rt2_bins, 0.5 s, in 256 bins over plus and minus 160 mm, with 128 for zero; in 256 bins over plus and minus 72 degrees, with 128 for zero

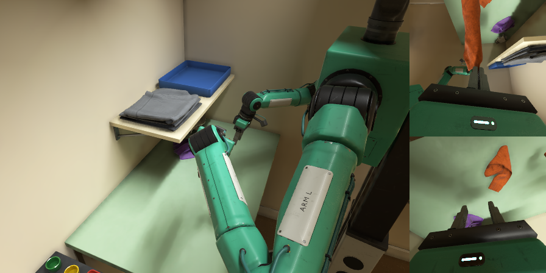R 474 -143 221, 18 17 -97, -9 98 15, 50. L 389 201 452, 24 -81 -54, 96 13 24, 3. Base. Camera 63 836 953, 43 -71 -56, -85 -53 2

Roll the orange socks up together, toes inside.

0 140 153 97 122 133 157 139 126 164 118 129 128 128 245 128 128 128
